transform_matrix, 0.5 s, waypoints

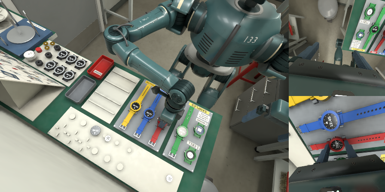R 431 -55 26, 12 -1 -99, -99 -3 -12, 47. L 342 232 179, 0 0 -100, 0 -100 0, 110. Base. Camera 676 -68 622, -44 -17 -88, -51 85 9
right matrix: 0.031 -0.992 0.122 0.431 -0.999 -0.032 -0.005 -0.055 0.009 -0.122 -0.993 0.026; gripper: 0.047
left matrix: 1.000 0.000 0.001 0.342 0.000 -1.000 0.000 0.232 0.001 0.000 -1.000 0.179; gripper: 0.110
base: 0.000 0.000 0.000

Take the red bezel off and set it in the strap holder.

right matrix: 0.036 -0.999 -0.003 0.433 -0.999 -0.036 -0.011 -0.056 0.011 0.003 -1.000 0.038; gripper: 0.034
left matrix: 1.000 0.000 0.000 0.343 0.000 -1.000 0.000 0.232 0.000 0.000 -1.000 0.179
